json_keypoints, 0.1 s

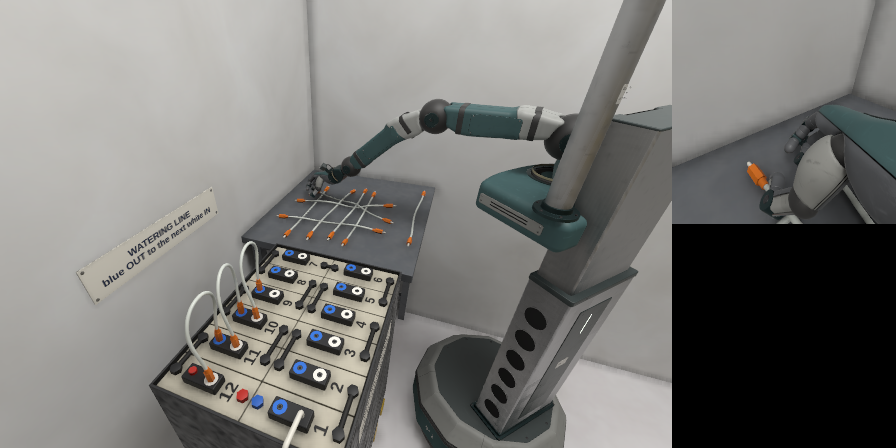R 713 479 875, 9 66 -74, 99 -14 0, 18, tips 17 23 106, 17 70 108, 6 43 74. Base. Camera -408 858 1479, 77 -35 -54, -42 -91 -1
{"arm": {"points": [701.9, 399.2, 964.3, 693.9, 481.2, 875.0, 731.8, 475.9, 875.0], "thumb": [17.0, 23.4, 106.2], "index": [17.0, 70.1, 107.9], "middle": [6.0, 43.4, 74.1]}, "base": [0.0, 0.0, 0.000]}

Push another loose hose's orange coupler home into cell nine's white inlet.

{"arm": {"points": [703.5, 411.3, 960.6, 694.2, 493.2, 871.3, 732.6, 488.4, 871.3], "thumb": [17.1, 23.2, 106.6], "index": [17.1, 70.5, 108.1], "middle": [5.8, 43.5, 74.2]}}
